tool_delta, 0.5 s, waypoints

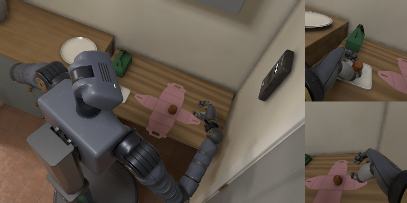R 353 1297 704, -48 70 53, 61 -17 77, 32, tips 15 23 124, 24 70 126, 6 71 126, -10 40 66, -22 39 59. L -54 1411 864, 75 64 14, 18 0 -98, 33, tips 15 -23 124, 23 -70 125, 6 -71 125, -10 -41 60, -22 -40 54. Base. Camera 1448, 9 87 49, 99 -10 0

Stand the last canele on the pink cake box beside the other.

R500500500500500500501t500500500i500500500r500500500l500500500 L564515481501500499484t500495500i500503500m500503499r500499499l500499500 B500500500
